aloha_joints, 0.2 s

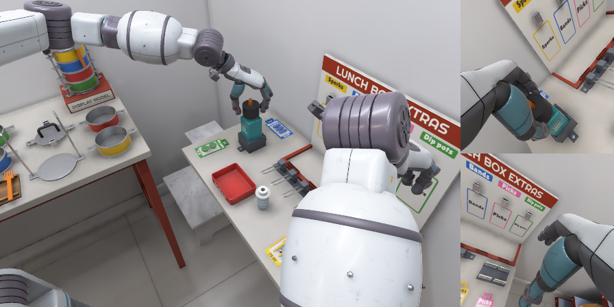R joints 52 29 -37 108 29 -96 41, 713 -131 1100, 0 0 -100, 100 0 0, 119, tips 21 -14 152, 30 130 154, 6 130 155. L joints 63 66 -72 95 63 -44 20, 697 416 948, -1 1 -100, -97 24 1, 62, tips 21 -17 153, 30 -99 155, 6 -99 155. Torso joints 570. Base. Camera 348 -366 1576, 23 68 -70, 92 -38 -7
[1.100, 1.156, -1.251, 1.661, 1.103, -0.766, 0.355, 0.52, 0.021, -0.017, 0.153, 0.030, -0.099, 0.155, 0.006, -0.099, 0.155, 0.912, 0.513, -0.646, 1.880, 0.503, -1.672, 0.711, 1.00, 0.021, -0.014, 0.152, 0.030, 0.130, 0.154, 0.006, 0.130, 0.155, 0.570, 0.000, 0.000, 0.000]

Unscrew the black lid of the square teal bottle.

[1.114, 1.147, -1.247, 1.578, 1.426, -0.735, -0.124, 0.52, 0.021, -0.016, 0.153, 0.030, -0.100, 0.155, 0.006, -0.100, 0.155, 0.913, 0.513, -0.646, 1.880, 0.503, -1.673, 0.711, 1.00, 0.021, -0.014, 0.152, 0.030, 0.130, 0.154, 0.006, 0.130, 0.155, 0.569, 0.000, 0.000, 0.000]
